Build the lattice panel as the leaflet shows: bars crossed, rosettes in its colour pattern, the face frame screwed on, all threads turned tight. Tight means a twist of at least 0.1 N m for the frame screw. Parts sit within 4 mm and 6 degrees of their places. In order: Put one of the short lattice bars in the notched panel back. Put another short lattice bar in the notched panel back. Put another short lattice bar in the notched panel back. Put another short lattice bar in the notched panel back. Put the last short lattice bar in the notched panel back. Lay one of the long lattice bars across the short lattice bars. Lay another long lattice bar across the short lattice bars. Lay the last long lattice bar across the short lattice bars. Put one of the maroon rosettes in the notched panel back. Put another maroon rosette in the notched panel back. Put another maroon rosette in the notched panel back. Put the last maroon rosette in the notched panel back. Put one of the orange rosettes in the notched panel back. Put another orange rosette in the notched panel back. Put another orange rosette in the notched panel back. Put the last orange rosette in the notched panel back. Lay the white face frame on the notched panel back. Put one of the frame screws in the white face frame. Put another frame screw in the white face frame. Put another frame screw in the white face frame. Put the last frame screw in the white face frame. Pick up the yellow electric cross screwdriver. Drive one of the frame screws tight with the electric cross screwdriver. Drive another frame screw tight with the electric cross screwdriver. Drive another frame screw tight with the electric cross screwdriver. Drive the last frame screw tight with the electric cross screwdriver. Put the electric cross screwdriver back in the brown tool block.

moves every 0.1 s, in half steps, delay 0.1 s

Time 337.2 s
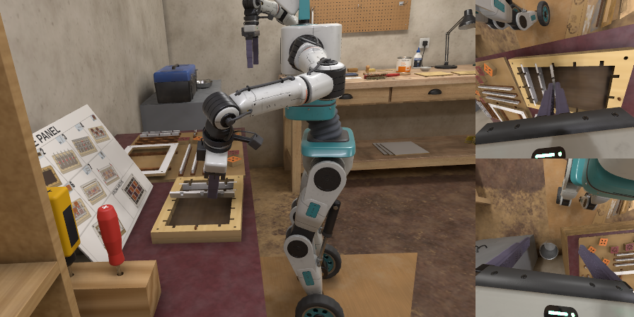C521 R516546672500600500478500402128e559491732 L481603457484590540498541409005e555535471

L501506496501506502500
L502504495500504500500
L504502499
L504502499499500498500
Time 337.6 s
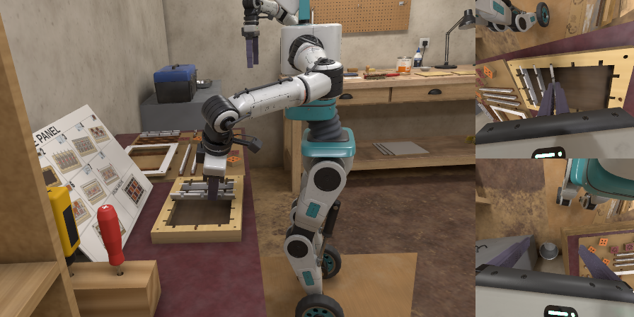C521 R516546672500600500478500402128e559491732 L481604457484590541495541409005e554535471

L502502499499500496500
L501504497492498496500
L499504498486496496500
L499504498478496499500
